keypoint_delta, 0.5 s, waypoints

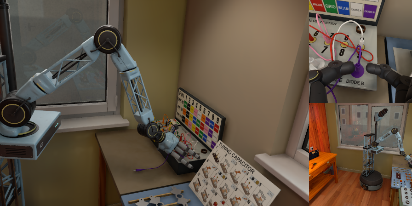R 212 755 1289, 71 61 35, 46 -3 -89, 22, tips 0 -24 158, 30 119 162, 0 21 160, -30 121 160. Base. Camera 1631, 3 35 94, 100 -8 0

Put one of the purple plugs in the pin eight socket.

R537465535435577432415574415t500500500i500506495r500504497 B500500500
